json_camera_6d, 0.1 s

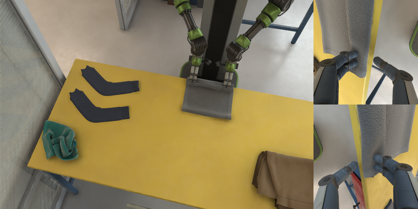R 219 -158 1797, -12 89 44, -21 41 -89, 34, tips 0 -26 145, 12 25 147, -12 25 146. L 411 -121 1770, -11 90 43, 21 -41 89, 33, tips 0 26 145, 12 -25 147, -12 -25 147. Base. Camera 2328, -3 -47 -88
{"right": {"position": [0.219, -0.158, 1.797], "rotation": [0.970, 0.198, -0.138, -0.210, 0.409, -0.888], "gripper": 0.034, "thumb": [0.000, -0.026, 0.145], "index": [0.012, 0.025, 0.147], "middle": [-0.012, 0.025, 0.146]}, "left": {"position": [0.411, -0.121, 1.770], "rotation": [-0.973, -0.184, 0.141, 0.206, -0.406, 0.890], "gripper": 0.033, "thumb": [0.000, 0.026, 0.145], "index": [0.012, -0.025, 0.147], "middle": [-0.012, -0.025, 0.147]}, "base": [0.000, 0.000, 0.000]}

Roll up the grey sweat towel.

{"right": {"position": [0.220, -0.161, 1.804], "rotation": [0.970, 0.199, -0.138, -0.190, 0.275, -0.943], "gripper": 0.033, "thumb": [0.000, -0.026, 0.145], "index": [0.012, 0.024, 0.147], "middle": [-0.012, 0.024, 0.147]}, "left": {"position": [0.413, -0.124, 1.776], "rotation": [-0.972, -0.189, 0.140, 0.188, -0.268, 0.945], "gripper": 0.032, "thumb": [0.000, 0.025, 0.145], "index": [0.012, -0.023, 0.146], "middle": [-0.012, -0.023, 0.146]}, "base": [0.000, 0.000, 0.000]}
